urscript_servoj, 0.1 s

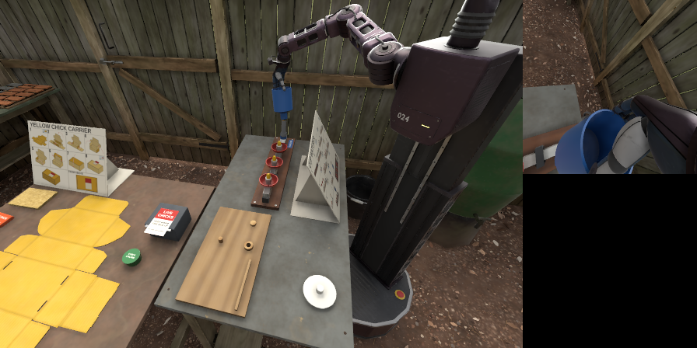R joints 62 123 -92 83 90 -59 63, 92 -667 314, 1 31 -95, -16 -94 -31, 81, tips 12 -13 102, 17 87 104, 3 89 105, -11 86 103, -23 79 90. Torso joints 791. Base. Camera 765 279 758, -38 -66 -65, -85 52 -3
servoj([1.0861, 2.1509, -1.6110, 1.4488, 1.5631, -1.0340, 1.1003])
rq_move(0)
set_thumb([0.012, -0.013, 0.102])
set_index([0.017, 0.087, 0.104])
set_middle([0.003, 0.089, 0.105])
set_ring([-0.011, 0.086, 0.103])
set_little([-0.023, 0.079, 0.090])
set_torso([0.791])
set_base([0.000, 0.000, 0.0000])

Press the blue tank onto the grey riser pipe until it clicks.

servoj([1.0841, 2.1530, -1.6112, 1.4591, 1.5595, -1.0328, 1.1096])
rq_move(24)
set_thumb([0.009, 0.009, 0.105])
set_index([0.016, 0.074, 0.106])
set_middle([0.004, 0.071, 0.106])
set_ring([-0.010, 0.080, 0.104])
set_base([0.000, 0.000, 0.0001])
